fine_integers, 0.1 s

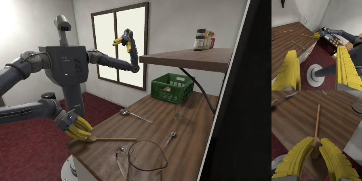R 588 -210 44, 57 46 -67, 63 -78 0, 18. L 343 315 457, 39 -80 -45, -70 -58 43, 110. Camera 1106 -471 502, -57 73 -37, 79 62 0
58838,-21016,4375,-24994,-8778,-11027,1847,34255,31497,45737,20737,-6641,9202,11011

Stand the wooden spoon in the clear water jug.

60431,-21267,6675,-25422,-8825,-9734,2863,34263,31512,45731,20738,-6638,9201,11011
